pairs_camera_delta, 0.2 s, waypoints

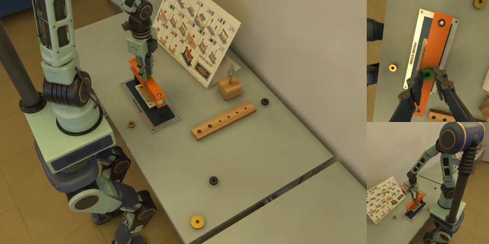R -136 -182 1369, 0 60 80, 49 -69 52, 24. Base. Camera 1168, -1 -59 -81

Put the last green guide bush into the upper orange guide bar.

position x=+0 y=+0 z=+0 grip=+9
